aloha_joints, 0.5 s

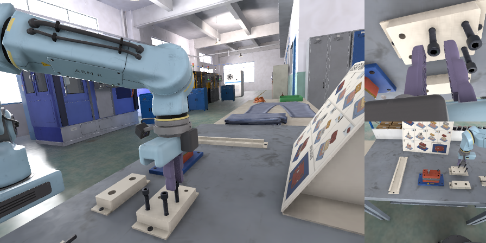R joints -65 -64 -115 77 -84 89 16, 122 -610 68, 0 0 -100, -100 0 0, 19. Torso joints 500. Camera -171 -785 237, 87 46 -18, 45 -89 -8
[-1.135, -1.112, -2.002, 1.345, -1.461, 1.550, 0.272, 0.27, 0.500]

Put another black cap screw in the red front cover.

[-1.130, -1.112, -2.003, 1.344, -1.461, 1.548, 0.269, 0.27, 0.500]
